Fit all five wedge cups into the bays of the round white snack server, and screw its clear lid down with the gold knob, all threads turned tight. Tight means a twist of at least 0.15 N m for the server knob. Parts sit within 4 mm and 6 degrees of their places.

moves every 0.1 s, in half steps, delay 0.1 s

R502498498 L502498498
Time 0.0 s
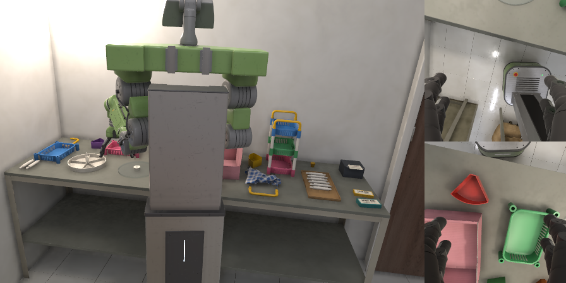C520 R489659669500600500400500491126t518426647i518574647m482574647r482426647e516612598 L392659624500600500600500509126t518574647i518426647m482426647r482574647e428617559

R502492498 L502492498
R500478498e500482502 L502478498e500482502
R500464498e500466502 L502464498e498466502
R502454498e500458502 L500454498e498456502
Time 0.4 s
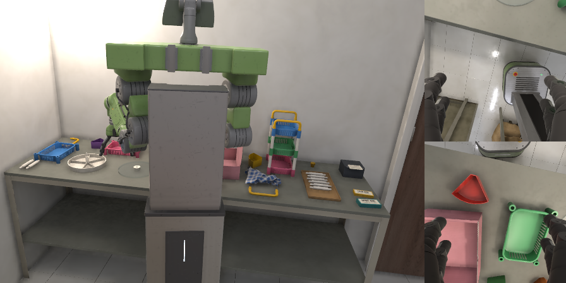C520 R489655669500600500400500491126t518426647i518574647m482574647r482426647e516608598 L392655624500600500600500509126t518574647i518426647m482426647r482574647e428613559

R502456498e500458502 L502454498e498456502
R502464498e500460500 L502462498e500462500
R502478498e500474500 L502478498e500476500
Re500488500
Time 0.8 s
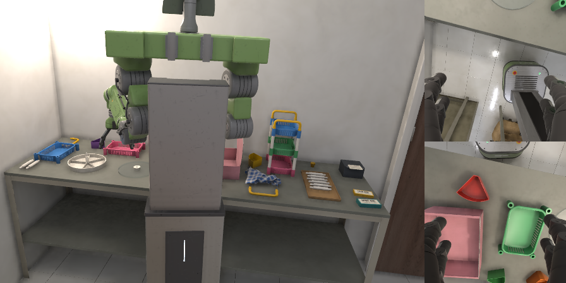C520 R489647669500600500400500491126t518426647i518574647m482574647r482426647e516601598 L392647624500600500600500509126t518574647i518426647m482426647r482574647e428605559

hold
hold
hold
hold
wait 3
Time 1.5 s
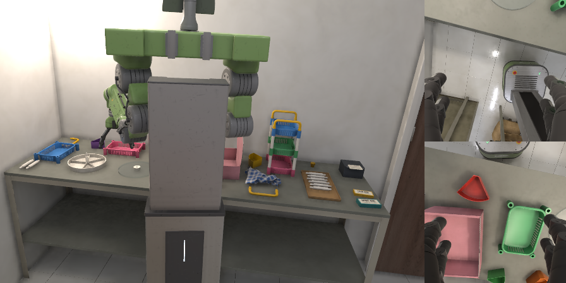C520 R489647669500600500400500491126t518426647i518574647m482574647r482426647e516600598 L392647624500600500600500509126t518574647i518426647m482426647r482574647e428605559

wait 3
B501501500
B506504498
B513509496
L498502502 B520515494
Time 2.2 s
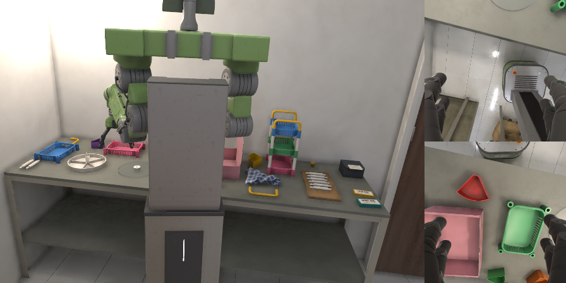C520 R488647670500600500400500492126t518426647i518574647m482574647r482426647e514600600 L391646626500600500600500508126t518574647i518426647m482426647r482574647e426605562

B527520492
B533525490
B539529488
B544532487
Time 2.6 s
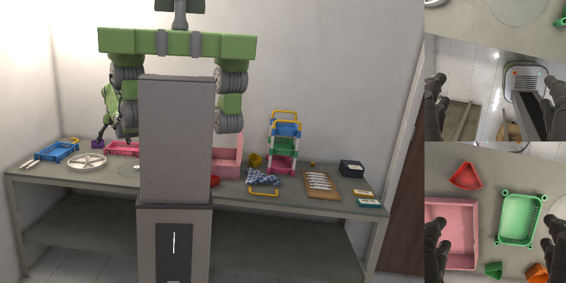C520 R480647683500600500400500495126t518426647i518574647m482574647r482426647e504600612 L382647642500600500600500505126t518574647i518426647m482426647r482574647e415605576

B548534485
B551537484
B553539484
B556540483
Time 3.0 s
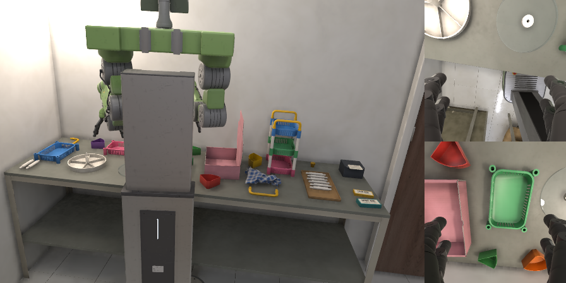C520 R469647704500600500400500499126t518426647i518574647m482574647r482426647e490600632 L369647668500600500600500501126t518574647i518426647m482426647r482574647e399605600

B556540483
B556541483
B555540483
B553539484
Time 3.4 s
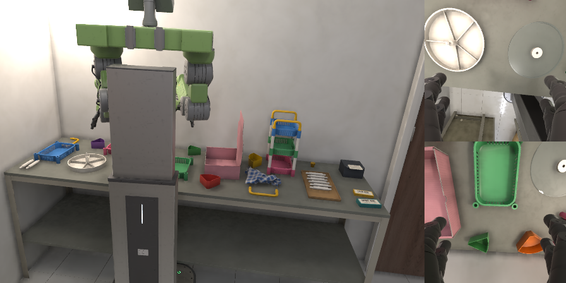C520 R458647728500600500400500505126t518426647i518574647m482574647r482426647e475600654 L356647697500600500600500495126t518574647i518426647m482426647r482574647e383605628

B550537485
B546534486
B542530487
B537527489
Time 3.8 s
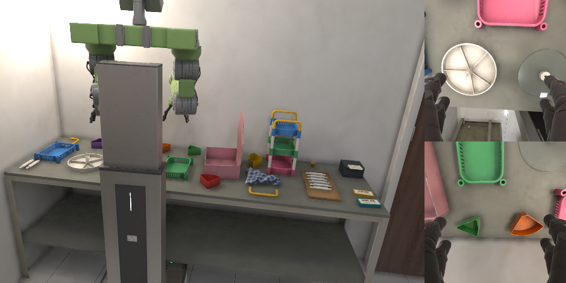C520 R450647749500600500400500509126t518426647i518574647m482574647r482426647e464600674 L346647722500600500600500491126t518574647i518426647m482426647r482574647e370605651

B531522490
B524518492
B517513495
B511508497
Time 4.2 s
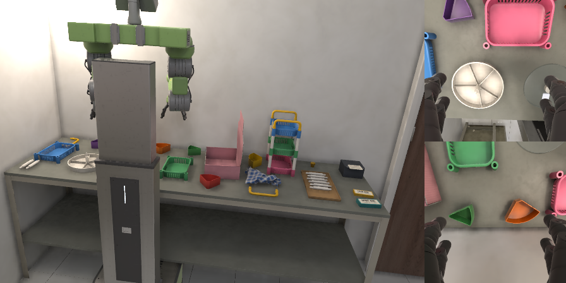C520 R446647760500600500401500511126t518426647i518574647m482574647r482426647e458600684 L341647736500600500599500489126t518574647i518426647m482426647r482574647e364605664

hold
hold
R506500495 L506498497500502500500t500499500i500501500m500501500r500499500 B500500500
R514506502t500506500i500494500m500494500r500506500 L507506511500512500500t500494500i500506500m500506500r500494500
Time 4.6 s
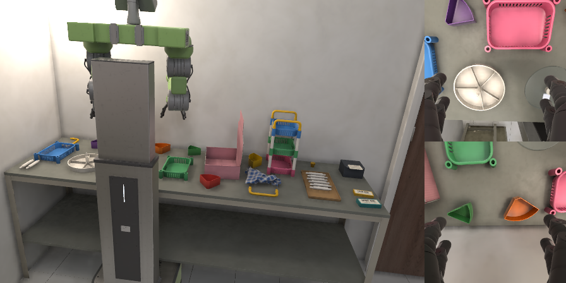C520 R446647760500600500401500512126t518426647i518574647m482574647r482426647e458600685 L342647736500600500599500488126t518574647i518426647m482426647r482574647e363605665

R530518513t500512500i500489500m500489500r500511500 L514520531500524500500t500488500i500512500m500512500r500488500
R555536524500502500500t500511500i500489500m500489500r500511500 L536538552500548500500t500489500i500511500m500511500r500489500
R578550531500504500500t500509499i500490499m500490499r500510499 L562550563500570500500t500491500i500511500m500511500r500489500
R592558532500504500500t500506500i500489500m500489500r500511500 L588556562500584500500t500494500i500511500m500511500r500489500
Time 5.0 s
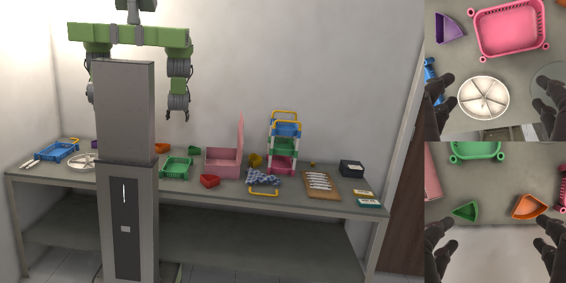C520 R457655765500600499401500513105t518439647i518560647m482560647r482440647e461603689 L349655747500600499589499455104t518560647i518440647m482440647r482560647e363609673

R590558526502504500500t500505500i500489500m500489500r500511500 L605558554502590500500t500495500i500511500m500511500r500489500
R564560517t500505500i500488500m500488500r500512500 L612562545502592500500t500495500i500511500m500511500r500489500
R537560508t500507500i500489500m500489500r500511500 L615562539502594500500t500493500i500511500m500511500r500489500
R516556502t500508500i500489500m500489500r500511500 L617554535502594498500t500492500i500511500m500511500r500489500
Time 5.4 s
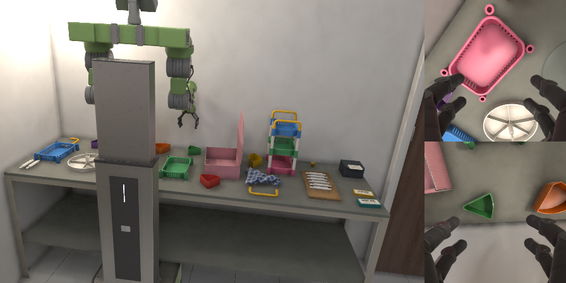C520 R471668770500600499401500515083t518447647i518546647m482546647r482454647e467606693 L373668758499600499540499408083t518553647i518454647m482454647r482546647e368616682

R504552500t500508500i500488500m500488500r500512500 L616544531502592498500t500492500i500512500m500512500r500489500
R500556498t500509500i500488500m500488500r500512500 L618530529502592498500t500491500i500512500m500512500r500488500
R498564498t500509500i500488500m500488500r500512500 L618520527502592498500t500491500i500512500m500512500r500488500
R500574498t500509500i500488500m500488500r500512500 L607528522502584498500t500492500i500512500m500512500r500488500
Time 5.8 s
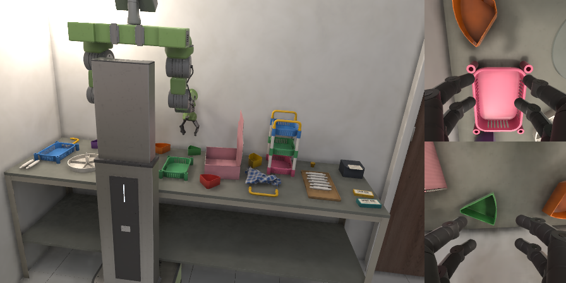C520 R472681770500600500401500515058t518458647i518532647m482532647r482468647e467610694 L398676765498600499473499404058t518542647i518468647m482468647r482532647e376617692

R500578496t500511500i500487500m500487500r500513500 L590546516502572498500t500489500i500513500m500513500r500487500
R500560498t500512500i500487500m500487500r500513500 L561568509502550498500t500488500i500513500m500513500r500487500
R498536498t500512500i500494500m500494500r500506500e501502506 L533578504502528498500t500487500i500506500m500506500r500494500e516518516
R498514498t500512500i500495500m500495500r500505500e501498506 L510562499502512498500t500487500i500505500m500505500r500495500e505514506
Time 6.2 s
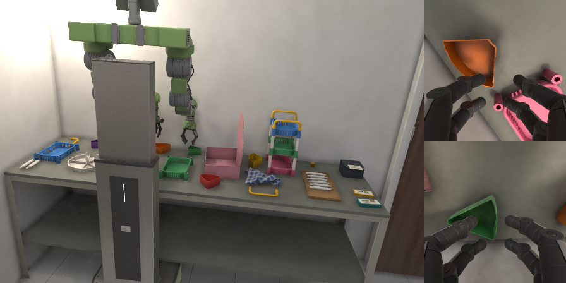C520 R472695771500600500401500515030t518473647i518518647m482518647r482482647e467613695 L413690768499600500438499422030t518527647i518482647m482482647r482519647e383618698

Rt500507499i500498499m500498499r500502499e500498502 L500540496t500496499i500503499m500503499r500497499
Rt500508497i500485494m500485494r500515494 L498518496t500491496i500516494m500516494r500484494
Rt500502500i500499500m500499500r500501500 Lt500497500i500501500m500501500r500499500
Rt500503501 Lt500497501
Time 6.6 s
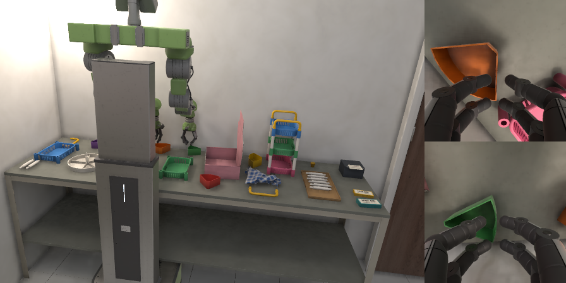C520 R472695770500600500401500515012t518482645i518510644m482510644r482490644e467613695 L413695768499600500436500423010t518517645i518491644m482491644r482509644e383619698

Lt500499501
Rt500507497i500490496m500490496r500510496
Rt500501500i500501500m500501500r500499500 Lt500499500
L498498496
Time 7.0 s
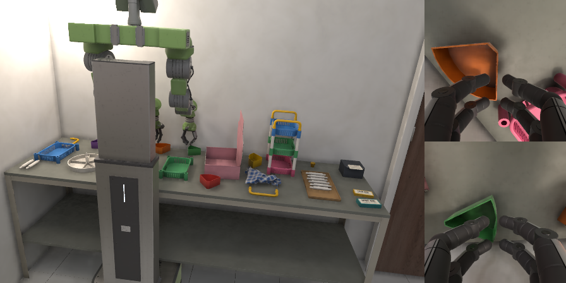C520 R472695770500600500401500515007t518487645i518510644m482510644r482490644e467613695 L413695768499600500437500423016t518516646i518485647m482485647r482516647e383619698

R498496496
hold
R500498496
hold
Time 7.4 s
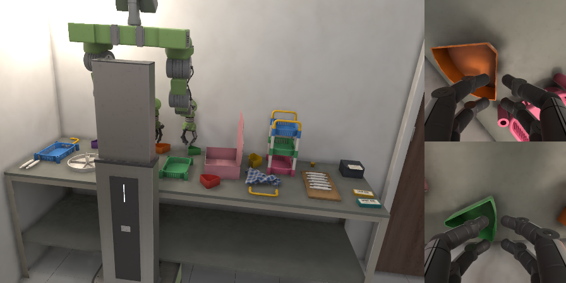C520 R472695770500600500401500515015t518484646i518516646m482516646r482484646e467613695 L413695768499600500437500423015t518516646i518485647m482485647r482516647e383619698

hold
R497506494 L499506494
R497516492 L501516492498500498500
R499528492 L501528494
R500534496 L500534498
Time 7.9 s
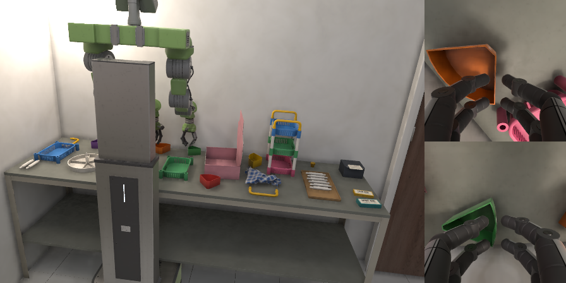C520 R471699769500600500401500515015t518484646i518516646m482516646r482484646e467614695 L413699767500600499436499423015t518516646i518485647m482485647r482516647e383619698

R500530498 L500530498502500500500
R500522498 L500522498
R500510498 L500510498
hold
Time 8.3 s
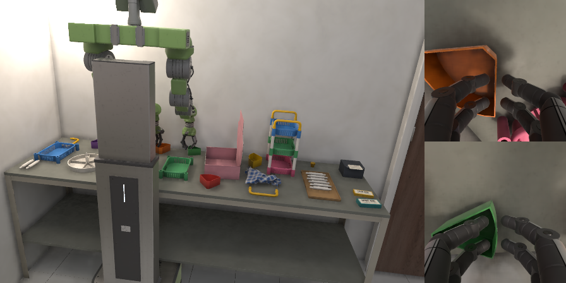C520 R471704769500600500401500515015t518484646i518516646m482516646r482484646e467614696 L413704768500600500437500423015t518516646i518485647m482485647r482516647e384620699

hold
hold
Rt500502500i500498500m500498500r500502500 Lt500498500i500503500m500503500r500497500
Rt500505500i500496500m500496500r500504500 Lt500496500i500505500m500505500r500495500
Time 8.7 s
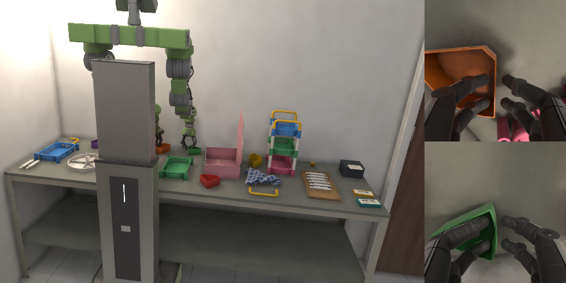C520 R471704769500600500401500515015t518485646i518515646m482515646r482485646e467614696 L413704767500600500436500423015t518515646i518485647m482485647r482515647e383620699

Ri500496500m500496500r500504500 Lt500496501i500506500m500506500r500494500
Rt500505500i500495500m500495500r500505500 Lt500496501i500506500m500506500r500494500
Rt500505500i500495500m500495500r500505500 Lt500495500i500506500m500506500r500494500
Rt500505500i500495500m500495500r500505500 Lt500494500i500506500m500506500r500494500
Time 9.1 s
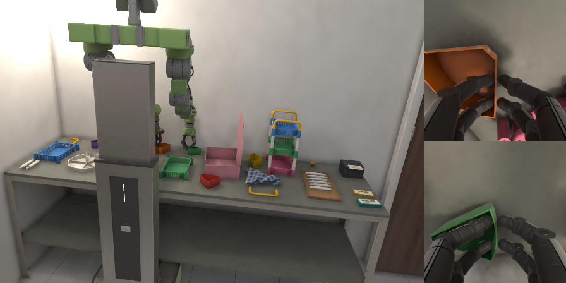C520 R471704769500600500401500515003t518491647i518510647m482510647r482490647e467614696 L413704767500600500437500423002t518510647i518492647m482492647r482509647e383620699

Rt500505500i500495500m500495500r500505500 Lt500498499i500502499m500502499r500498499
Rt500501499i500498499m500498499r500502499 Lt500493496i500510494m500511494r500489494
Rt500507496i500489495m500490495r500510495 Lt500487493i500519489m500520489r500480489
Rt500513493i500480490m500481490r500519490 Lt500483491i500524486m500525486r500475486
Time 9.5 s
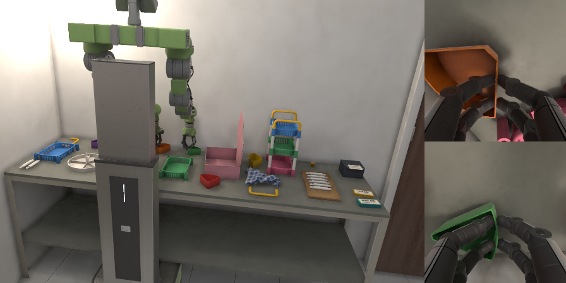C520 R471704769500600500401500515000t518493646i518508647m482508646r482492646e467614696 L413704767500600500436500423000t518508646i518494646m482493646r482507646e383620699

R498496498t500517491i500476486m500477487r500523487 L500496498t500484492
R500478498i500477487 L500482498i500523487
R500454496 L500462498
R499422494500496500500 L500432498500502500500
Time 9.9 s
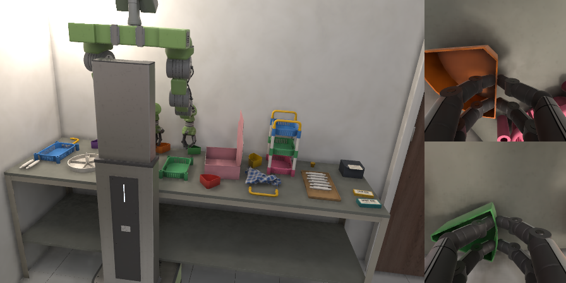C520 R471700769500600500401500515000t518494646i518507646m482507646r482493646e467614695 L413700768500600500437500423000t518507646i518494646m482494646r482507646e383620698

R495398493500488500500 L498410496500508500500
R490404483500464500500 L498408496500526500500
R483430472500438500500 L497422492498546500500e500492498
R475462461498418500500 L499450492498570500500e500500500
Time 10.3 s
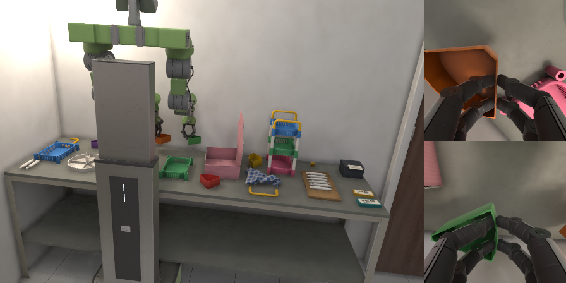C520 R470681766500600501401500489000t518494646i518507646m482507646r482493646e466612688 L413682766500600500423500436000t518507646i518494646m482494646r482507646e382618695

R470488449498406500500 L499476492500586500500e500506498
R465500440500402498500 L499492488500596500500
R463500438500402498500 L496496484500596500500
R468498445498404500500 L496498482500596500500
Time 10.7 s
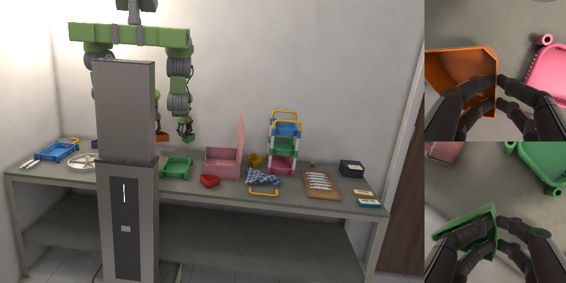C520 R462679754500600501433501426000t518494646i518507646m482507646r482493646e463612676 L413679765500600500400500500000t518507646i518494646m482494646r482507646e381620693

R475498457498412500500 L496498482500596500500
R482500470500434500500 L498500486500592500500
R488500481500458500500 L499500490500584500500
R495500493500478500500 L499498494500562500500
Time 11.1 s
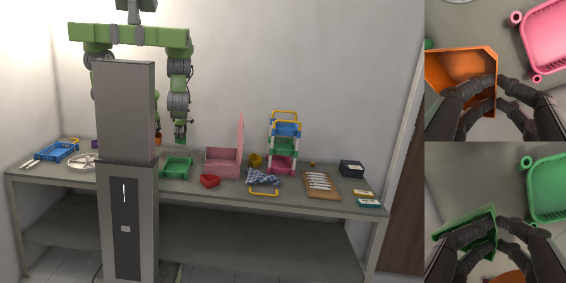C520 R458679747500600501478501403000t518494646i518507646m482507646r482493646e462612670 L412679762500600500422500563000t518507646i518494646m482494646r482507646e381622691

L500498496500538500500
L500500496500518500500
hold
hold
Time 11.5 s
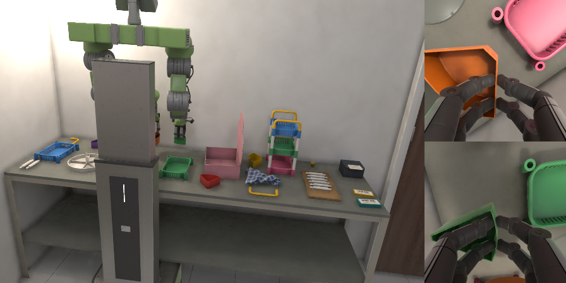C520 R458679747500600500481500402000t518494646i518507646m482507646r482493646e462612670 L412679761500600500435500576000t518507646i518494646m482494646r482507646e380622691

hold
B499502500
B494508500
B488517499
B481526499
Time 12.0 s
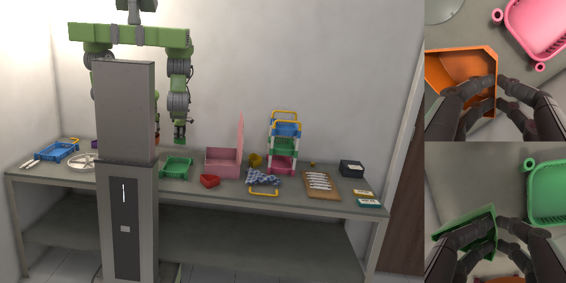C520 R457680746499600500481500402000t518494646i518507646m482507646r482493646e459612667 L411680760500600499435500576000t518507646i518494646m482494646r482507646e377622689

B475533499
B470540499
B467546499
R498498498 B464550499
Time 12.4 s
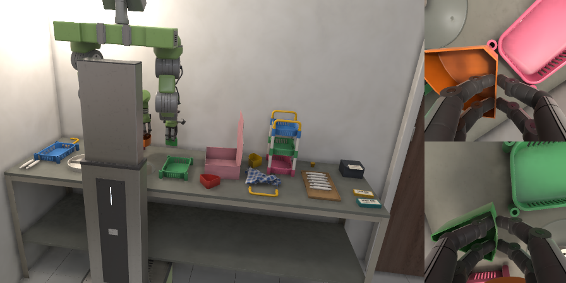C520 R440679736500600500481500402000t518494646i518507646m482507646r482493646e441612657 L394679750500600500435500576000t518507646i518494646m482494646r482507646e359622678

B462552499
B461553498
B461553498
B462552499
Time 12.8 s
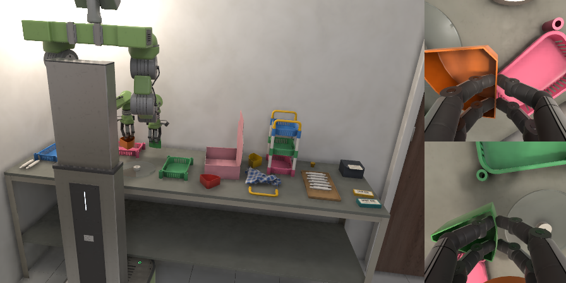C520 R415679722500600500480500402000t518494646i518507646m482507646r482493646e416612643 L369679737500600500436500577000t518507646i518494646m482494646r482507646e334622665

B464549499
B468544499
B472538499
B477531499
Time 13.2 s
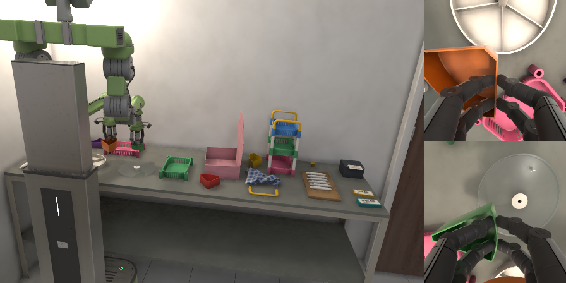C520 R392679709500600501480501402000t518494646i518507646m482507646r482493646e394612631 L347679724501600500436501577000t518507646i518494646m482494646r482507646e313622653

B483523499
B489515500
hold
hold
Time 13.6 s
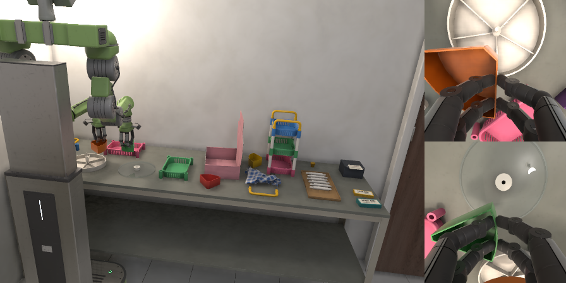C520 R383679703500600500480501402000t518494646i518507646m482507646r482493646e387612626 L337679718501600500436501577000t518507646i518494646m482494646r482507646e305622649

hold
hold
hold
hold
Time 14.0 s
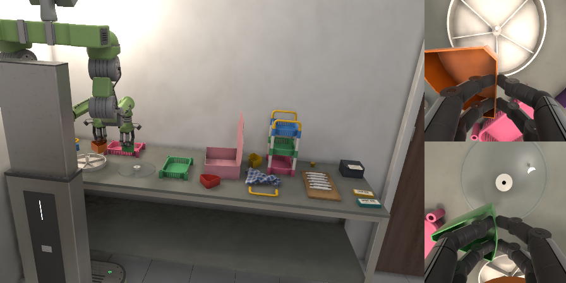C520 R384680704500600500480500402000t518494646i518507646m482507646r482493646e387612626 L339680719500600499436500577000t518507646i518494646m482494646r482507646e305622649

hold
hold
hold
hold
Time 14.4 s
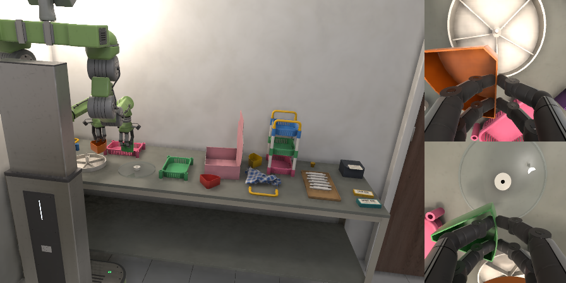C520 R383679704500600500480500402000t518494646i518507646m482507646r482493646e387612626 L338679718500600500436500577000t518507646i518494646m482494646r482507646e305622649

L491510491500496500500
L482524482500490498500
L480542482500490498500
L484556486500494498500
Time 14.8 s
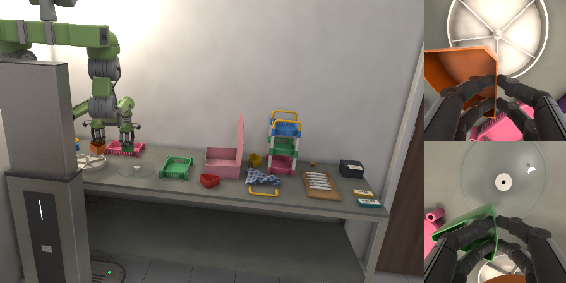C520 R384679704500600500480500402000t518494646i518507646m482507646r482493646e387612626 L336683717501600499433501574000t518507646i518494646m482494646r482507646e303624646

L491556491
L498544496500498500500
L500534500
L500526498
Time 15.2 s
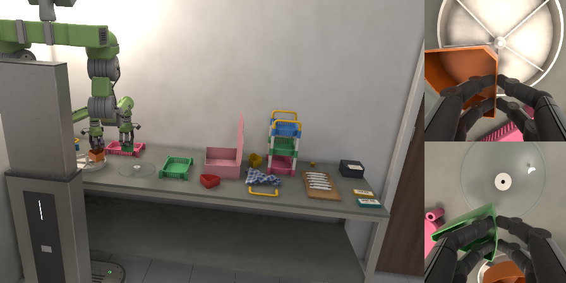C520 R384679704500600500480500402000t518494646i518507646m482507646r482493646e387612626 L334695715501600499431502572000t518507646i518494646m482494646r482507646e303626645

L502520498
L504518498
L502518498
L500520496
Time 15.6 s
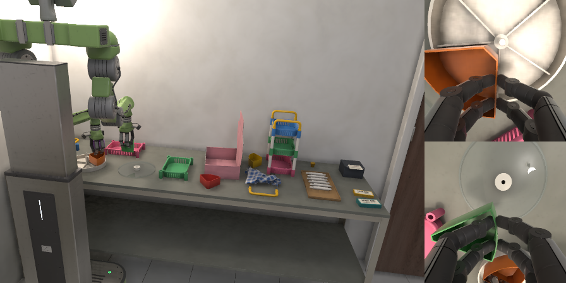C520 R384679704500600500480500402000t518494646i518507646m482507646r482493646e387612626 L335700715501600499431502572000t518507646i518494646m482494646r482507646e303626646

L500518498
L500514498
L498508498
L498502498
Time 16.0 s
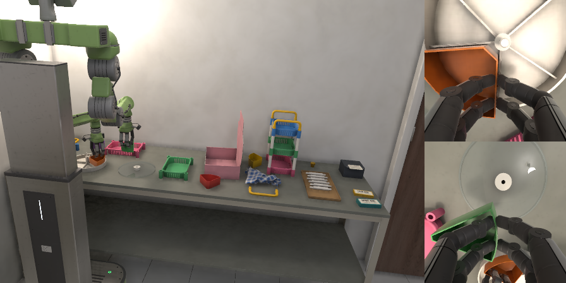C520 R384679704500600500480500402000t518494646i518507646m482507646r482493646e387612626 L335703715501600499431502572000t518507646i518494646m482494646r482507646e303627646

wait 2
Lt500492497i500512495m500513494r500487494
Lt500499500i500501500m500501500r500499500
Lt500501500i500499500m500499500r500501500
Lt500501500i500499500m500499500r500501500
Lt500502499i500498499m500499499r500502499
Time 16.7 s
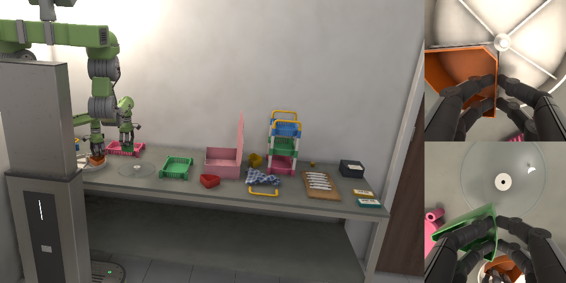C520 R384679704500600500480500402000t518494646i518507646m482507646r482493646e387612626 L334703715501600499431502572001t518509647i518492647m482492647r482508647e303627646

Lt500503499i500498499m500498499r500502499
Lt500507500i500493500m500492500r500508500
Lm500493500r500507500
Lt500503501
